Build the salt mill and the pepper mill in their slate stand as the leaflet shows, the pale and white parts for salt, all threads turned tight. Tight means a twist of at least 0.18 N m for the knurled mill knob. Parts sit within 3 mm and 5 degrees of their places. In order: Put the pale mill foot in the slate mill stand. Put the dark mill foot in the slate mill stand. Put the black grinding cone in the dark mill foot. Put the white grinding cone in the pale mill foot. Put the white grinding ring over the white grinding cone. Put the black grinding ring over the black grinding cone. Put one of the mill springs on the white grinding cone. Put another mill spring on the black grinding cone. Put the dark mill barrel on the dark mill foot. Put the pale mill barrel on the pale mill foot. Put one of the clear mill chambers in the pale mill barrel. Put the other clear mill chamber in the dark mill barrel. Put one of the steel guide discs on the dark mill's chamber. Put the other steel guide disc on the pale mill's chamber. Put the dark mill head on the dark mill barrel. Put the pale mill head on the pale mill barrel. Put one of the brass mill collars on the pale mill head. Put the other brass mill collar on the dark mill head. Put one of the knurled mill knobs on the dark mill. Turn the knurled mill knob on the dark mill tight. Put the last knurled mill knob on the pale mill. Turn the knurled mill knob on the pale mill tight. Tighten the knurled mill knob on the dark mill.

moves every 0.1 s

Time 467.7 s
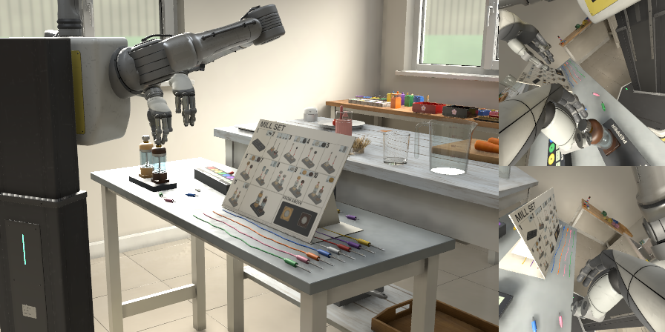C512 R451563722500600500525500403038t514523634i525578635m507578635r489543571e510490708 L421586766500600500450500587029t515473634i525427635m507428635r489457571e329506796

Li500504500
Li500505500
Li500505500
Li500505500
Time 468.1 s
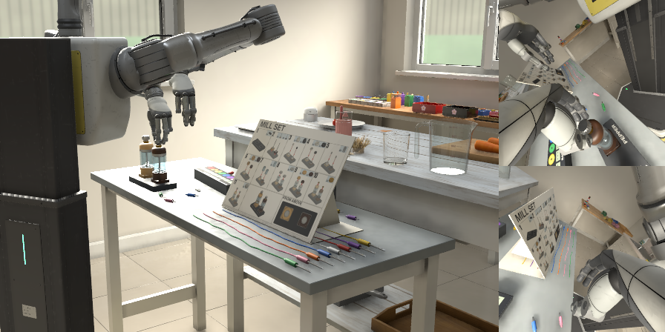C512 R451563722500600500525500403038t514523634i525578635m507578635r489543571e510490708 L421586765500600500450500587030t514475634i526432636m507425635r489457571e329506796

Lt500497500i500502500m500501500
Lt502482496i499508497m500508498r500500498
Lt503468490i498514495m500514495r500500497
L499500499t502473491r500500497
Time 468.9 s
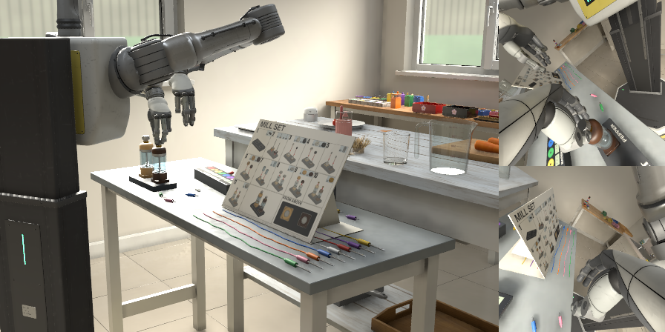C512 R451563722500600500525500403038t514523634i525578635m507578635r489543571e510490708 L421586765500600500460500592018t516468633i526435635m506432633r489456565e330508797

L500503499500527500500t503466485m500513495r500499497
L500503499500527501500t503466486r500499497
L500502498500518501500t503468486m501515494
L500502498500508500500t503467486r500499498
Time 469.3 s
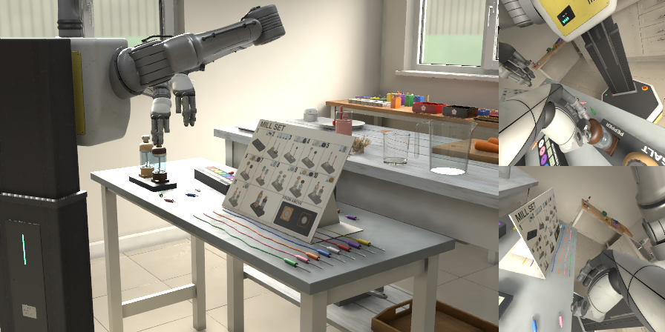C512 R451563722500600500525500403038t514523634i525578635m507578635r489543571e510490708 L421587766500600500488500599017t516467633i526435635m506432633r489455562e338511796

Lt503467486m500513495
Lt503467486r500499499
Lt503467485r499499499
Lt502467486
Lt501474490i496516494m501510496r500499500
Lt500491498i499506499m500503499r501500500
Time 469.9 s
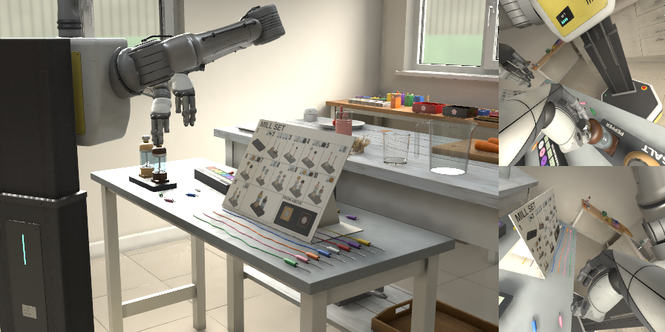C512 R451563722500600500525500403038t514523634i525578635m507578635r489543571e510490707 L421587766500600500489500599018t516468633i526435635m506432633r489453560e339512796

Lt500501500i501500500m499500500
Li501500500m500499500
Li500499500
Lt500500499m500499500
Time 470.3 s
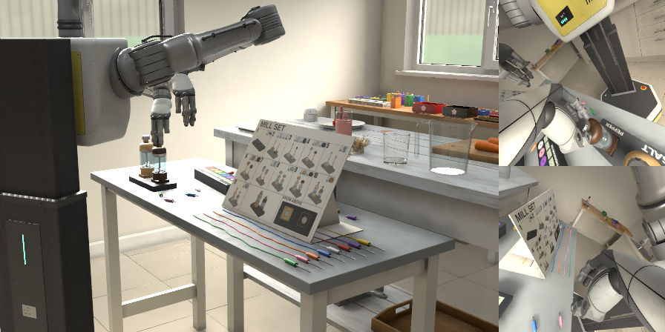C512 R451563722500600500525500403038t514523634i525578635m507578635r489543571e510490707 L421587766500600500489500599022t515470633i527433636m505431633r490454560e339512796

Lt500502500i499497499m500497500
Lt500503500i499496499m500496500
Lt500503500m500498500
Li500499500
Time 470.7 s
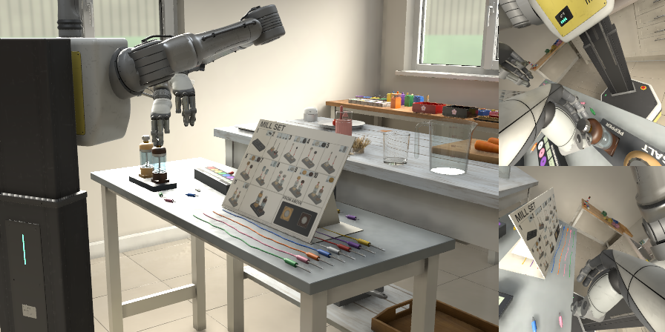C512 R451563722500600500525500403038t514523634i525578635m507578635r489543571e510490707 L421587765500600500490500599028t515473633i526430635m505427633r490454560e339512796

L499499499500497500500i500498500r500501503
L499499499500477500500t500500501i500497500m501500501r500502506
L499499499500459500500m501499502r500503507e469484501
L498496499500468500500i500498501r500501506
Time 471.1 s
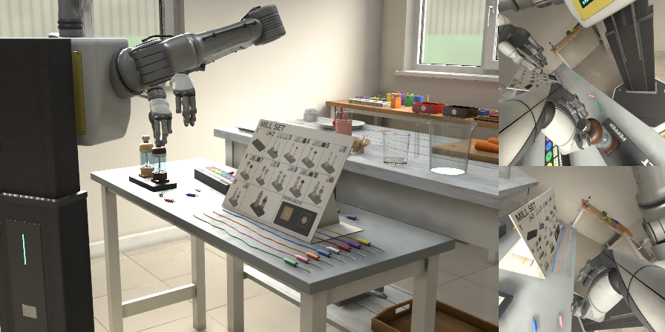C512 R451563722500600500525500403038t514523634i525578635m507578635r489543571e510490707 L421587765499600500455500589031t515473634i526427635m506427635r490457567e332509797

L498494499500487499500m501499501r500500505
L500496499
hold
hold
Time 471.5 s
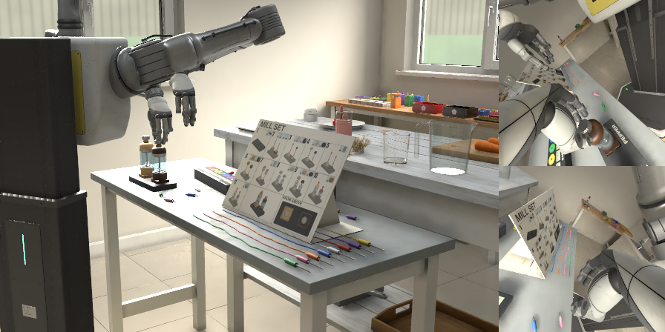C512 R451563722500600500525500403038t514523634i525578635m507578635r489543571e510490708 L421586765500600500450500587031t515473634i526426636m507426635r490456571e330506796

Lt500498500i500503500m500502500
L498499499t501495500i500506500m500505500
Li500507500m500505500
Lt501496500i499507500m500505500
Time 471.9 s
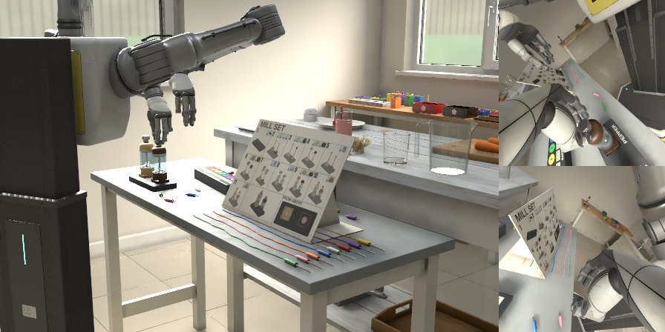C512 R451563722500600500525500403038t514523634i525578635m507578635r489543571e510490708 L421586765500600500450500587023t515470634i526432636m507430636r490456571e329506796

Lt500501500i499507500m500501500
Lt501493498i499505498m500504498
Lt502478494i498510496m499510496r500500498
Lt503470489i498512494m499513494r500500497
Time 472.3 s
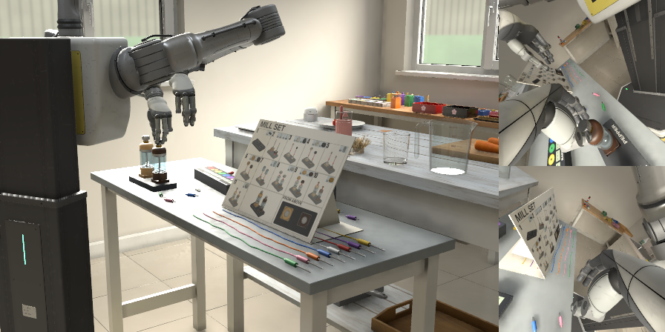C512 R451563722500600500525500403038t514523634i525578635m507578635r489543571e510490708 L421586765500600500450500587020t515469634i526434636m506432635r490456570e329506796

Lt503472490i498513495r500500497
L500502499t503472490i498514495r500500497
L500503499500502500500t502473490m500513494r500500497
L499503499500511500500t503471489i497515495m500514494r500500497
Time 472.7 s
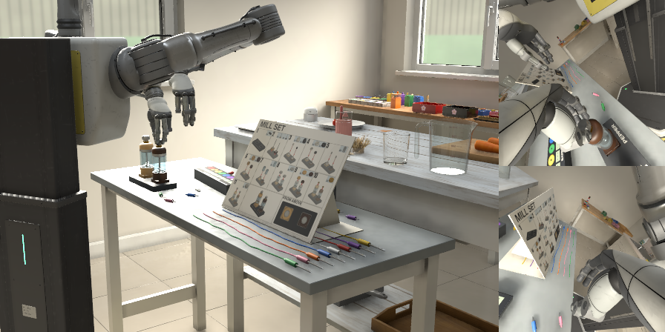C512 R451563722500600500525500403038t514523634i525578635m507578635r489543571e510490708 L421586765500600500453500588019t516468634i526434635m506432635r490456566e330507796

L499503499500522500500t503468487i496517494m500516494r500500497
L500503499500528500500t504464485i496519493m499517493r500499497
L500503499500527501500t504463484i496520492m499518492r500499497e527512499
L499502498500518501500t504463483
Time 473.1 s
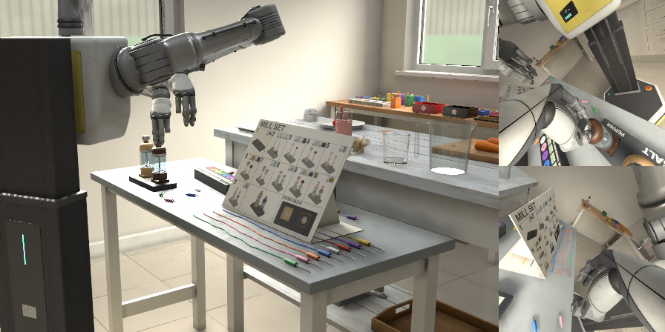C512 R451563722500600500525500403038t514523634i525578635m507578635r489543571e510490708 L421587766500600500483500599018t516468634i525434636m505434634r490455562e337511796

L499501498t504463483r499499498
Lt503463483m501516493
Lt503463484r500498499
Lt503463484r500499500
Lt503463484
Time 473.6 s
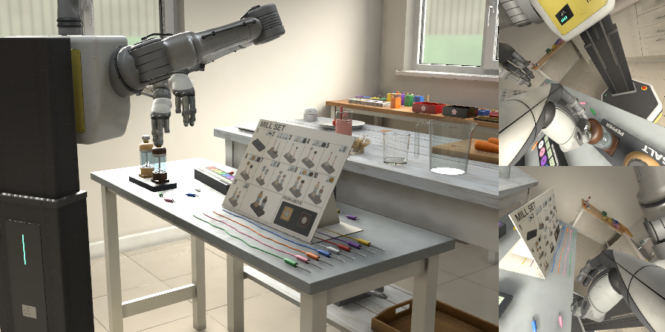C512 R451563722500600500525500403038t514523634i525578635m507578635r489543571e510490708 L421587765500600500488500599018t516467634i524434636m507433635r489453560e339512796

Lt502472489i499516494m499513494
Lt500490497i500505498m500505498
L499501499500502500500t500501500i499499500m501500500
Li499499500m501500500
Li499499500m500499500
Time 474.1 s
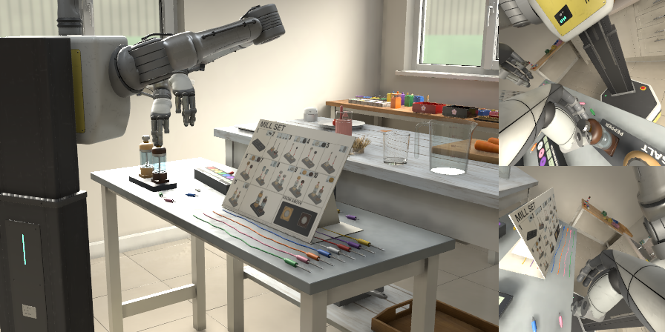C512 R451563722500600500525500403038t514523634i525578635m507578635r489543571e510490708 L421587765500600500490500599022t515470634i525432636m507431635r489453560e339512796

Lt500499500i500499500
Lt500502500i500497500m500497500
Lt499505500i500492500m500493500r500501503
Lt499508500i500491500m500491500r500501506
Lt499505500i501494500m500494500r500501506
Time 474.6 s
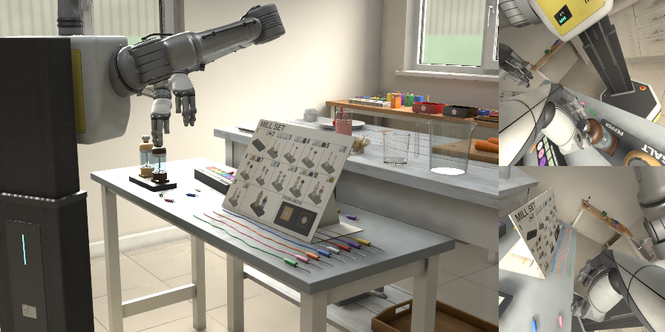C512 R451563722500600500525500403038t514523634i525578635m507578635r489543571e510490708 L421587765500600500490500600034t514475634i524425636m507424635r489454563e339512796

Lt500502500m500498500r500501506
Lt500499500r500502504
L499497499r500502504
L499490499
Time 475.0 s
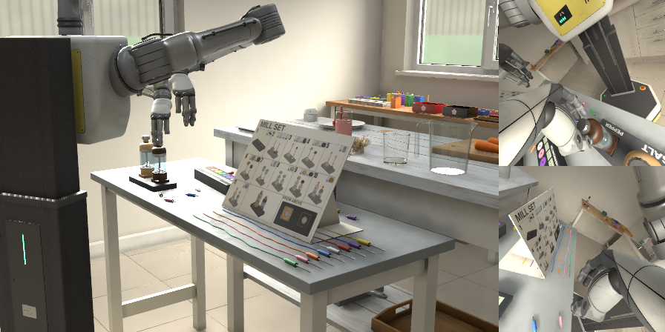C512 R451563722500600500525500403038t514523634i525578635m507578635r489543571e510490708 L421587765500600500490500600038t514477634i525423636m507422635r489457570e339512796

L499480500
L498471502500498500500e496482499
L496465506500495500500
L491463515500492500500
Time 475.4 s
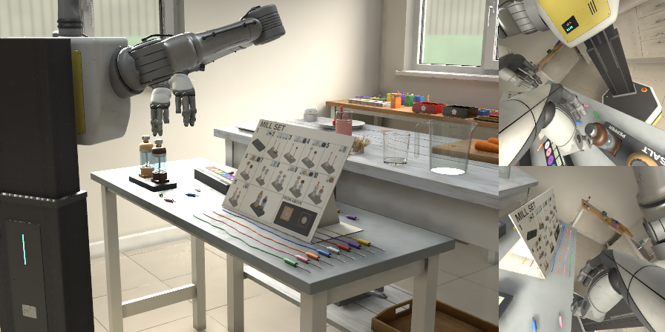C512 R451563722500600500525500403038t514523634i525578635m507578635r489543571e510490708 L420576767500600500487500599038t514476634i525423636m507422635r489457571e336505796

L486464525500490500500
L481469534500489500500e473484498
L479475539500489500500e475488498
L478481541500488500500e476493498
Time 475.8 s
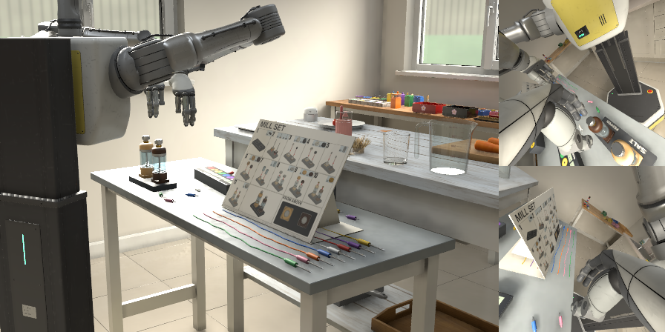C512 R451563722500600500525500403038t514523634i525578635m507578635r489543571e510490708 L413563780501600500472500596038t514476634i525423636m507422635r489457571e325498795

L478485541500488501500e479497498
L477488542500488501500e480497497
L477490543501488500500
L478492543501488500500
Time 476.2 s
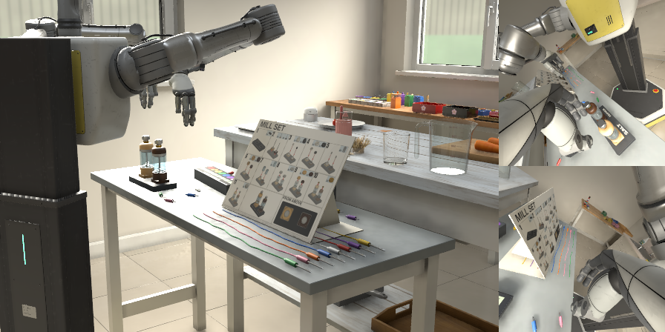C512 R451563722500600500525500403038t514523634i525578635m507578635r489543571e510490708 L404558799501600500455500589038t514476634i525423636m507422635r489457571e315496794

L479493540500489501500
L483495532500492501500
L488497522501494500500e499499500
L494498511
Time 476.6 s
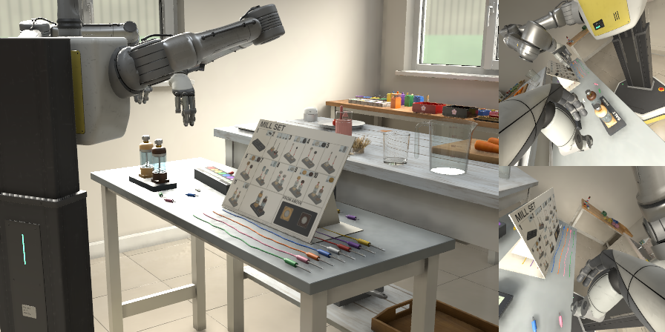C512 R451563722500600500525500403038t514523634i525578635m507578635r489543571e510490708 L397556812500600499445501583038t514476634i525423636m507422635r489457571e311497793

hold
hold
L500500498
hold
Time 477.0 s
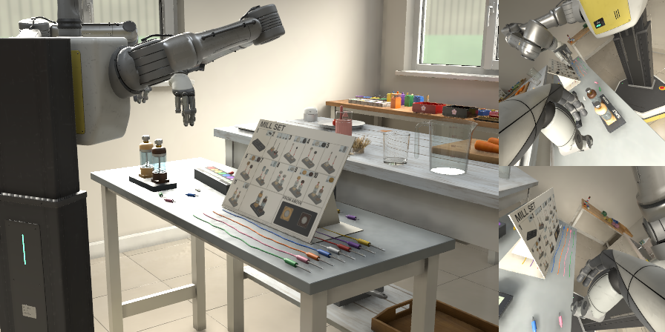C512 R451563722500600500525500403038t514523634i525578635m507578635r489543571e510490708 L396556814500600500443500582038t514476634i525423636m507422635r489457571e311496793

hold
hold
hold
hold
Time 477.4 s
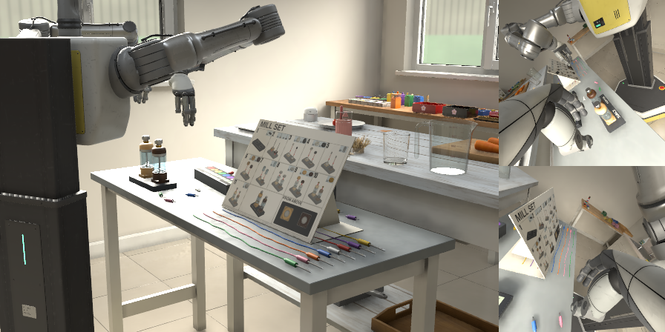C512 R451563722500600500525500403038t514523634i525578635m507578635r489543571e510490708 L396556814500600500443500582038t514476634i525423636m507422635r489457571e311496793

hold
hold
hold
hold
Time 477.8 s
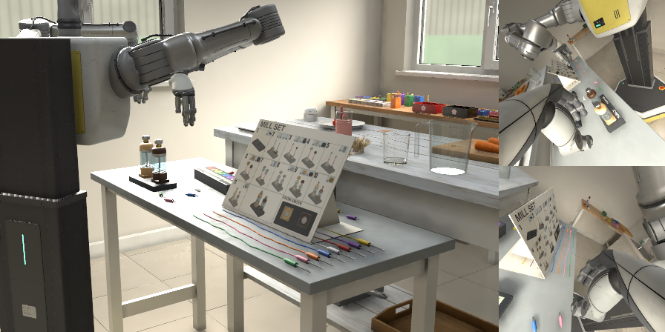C512 R451563722500600500525500403038t514523634i525578635m507578635r489543571e510490708 L396556814500600500443500582038t514476634i525423636m507422635r489457571e311496793

done
